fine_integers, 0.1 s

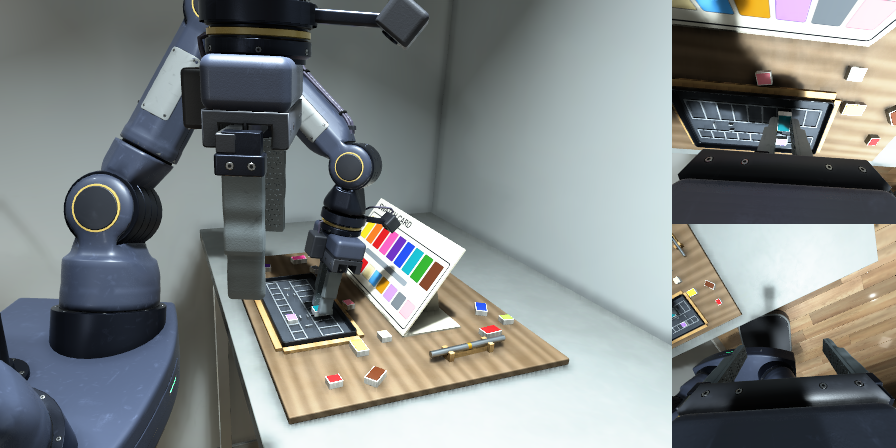R 340 -200 287, 0 0 -100, 0 -100 0, 110. L 381 184 44, -19 -7 -98, 34 -94 1, 18. Base. Camera 385 -518 406, 2 95 -31, 100 -1 4
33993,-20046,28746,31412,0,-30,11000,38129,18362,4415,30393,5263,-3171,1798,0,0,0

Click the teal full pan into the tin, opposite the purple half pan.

33999,-20029,28749,31404,0,-24,11000,38075,18392,3757,30398,5267,-3175,0,-6,-5,-3
